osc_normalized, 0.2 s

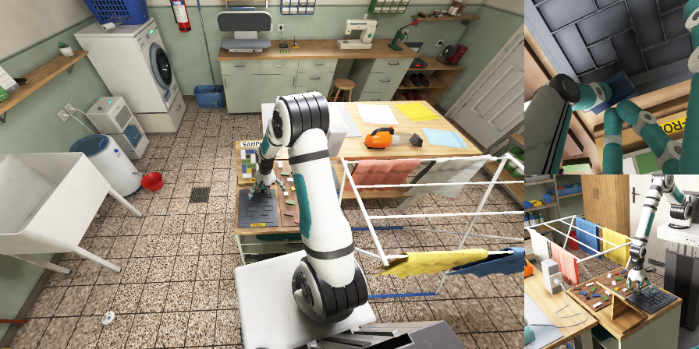R 563 17 67, -1 -1 -100, 100 3 -1, 11, tips 0 -14 145, 90 -29 145, 7 11 145, -7 12 145, -90 -29 145. Base. Camera 17 169 885, 61 -15 -78, -24 -97 0

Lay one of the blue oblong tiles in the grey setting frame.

[0.037, 0.263, -0.016, -0.002, 0.000, -0.233, 1.00, 0.000, 0.000, 0.000, 0.000, 0.000, 0.000, 0.000, 0.000, 0.000, 0.000, 0.000, 0.000, 0.000, 0.000, 0.000, 0.000, 0.000, 0.000]
